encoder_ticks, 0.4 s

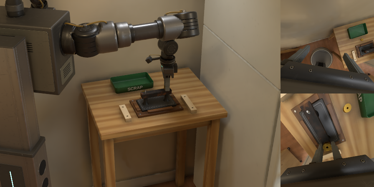R joints 100 66 -124 102 -65 -1 -162, 438 -496 898, 0 0 -100, 96 29 0, 27. L joints 162 -8 -117 135 -31 16 -130, 336 19 1171, 34 0 -94, 1 -100 0, 110. Torso joints 784. Base. Camera -1361 -798 1930, 84 20 -51, 23 -97 -1
3186,2795,638,3212,1312,2035,210,27,3889,1951,719,3590,1691,2227,569,110,784,0,0,2048

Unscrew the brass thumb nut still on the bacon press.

3166,2803,676,3213,1290,2028,710,42,3891,1953,719,3588,1691,2231,567,110,782,0,0,2048
